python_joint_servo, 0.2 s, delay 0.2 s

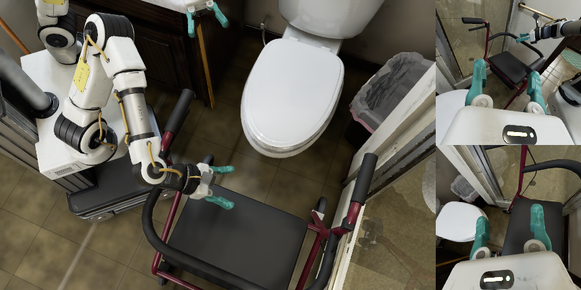R joints -38 43 -109 135 -72 -66 -103, 366 -460 849, 79 -32 -53, -35 -94 4, 72. L joints -13 15 -4 101 -95 -79 -118, 452 -73 942, -2 -98 -18, -100 3 -4, 72. Torso joints 386. Camera 298 -684 1687, 9 37 -93, 94 -33 -4
right.servo_j([-0.662, 0.757, -1.899, 2.351, -1.265, -1.153, -1.805])
right.gripper.move(0.072)
left.servo_j([-0.220, 0.264, -0.075, 1.771, -1.660, -1.384, -2.056])
left.gripper.move(0.072)
torso.move(0.386)

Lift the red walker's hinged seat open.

right.servo_j([-0.893, 1.056, -1.835, 2.187, -1.501, -0.774, -0.880])
left.servo_j([-0.236, 0.262, -0.077, 1.622, -1.740, -1.396, -1.943])
